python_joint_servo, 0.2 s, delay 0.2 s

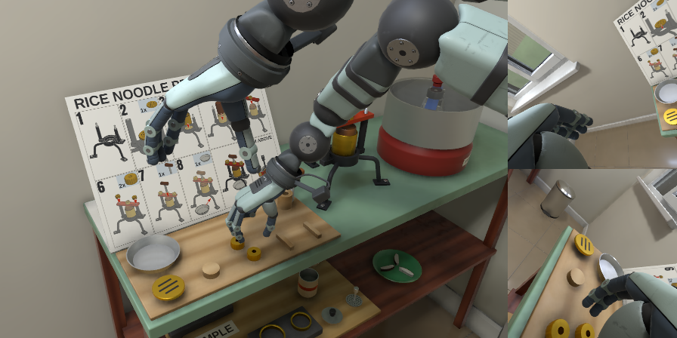R joints 113 5 -31 87 -50 6 -31, 564 -288 57, 0 0 -100, 86 51 0, 36, tips 12 15 104, 20 63 106, 5 64 105, -8 34 56. L joints 146 -8 56 78 57 -25 -2, 538 -45 355, 0 0 -100, -100 0 0, 81, tips 13 10 103, 18 -89 104, 3 -89 105, -11 -90 102. Torso joints 720. Base. Camera 368 321 582, 26 -81 -52, -95 -32 2
right.servo_j([1.975, 0.087, -0.547, 1.514, -0.871, 0.105, -0.535])
right.gripper.move(0.036)
right.move_thumb(0.012, 0.015, 0.104)
right.move_index(0.020, 0.063, 0.106)
right.move_middle(0.005, 0.064, 0.105)
right.move_ring(-0.008, 0.034, 0.056)
left.servo_j([2.543, -0.135, 0.972, 1.368, 0.994, -0.438, -0.038])
left.gripper.move(0.081)
left.move_thumb(0.013, 0.010, 0.103)
left.move_index(0.018, -0.089, 0.104)
left.move_middle(0.003, -0.089, 0.105)
left.move_ring(-0.011, -0.090, 0.102)
torso.move(0.720)
base.move(0.000, 0.000, 0.000)

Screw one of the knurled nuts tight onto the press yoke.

right.servo_j([1.966, 0.091, -0.544, 1.504, -0.874, 0.103, -0.539])
right.move_thumb(0.013, 0.015, 0.104)
right.move_middle(0.005, 0.063, 0.105)
right.move_ring(-0.008, 0.034, 0.055)
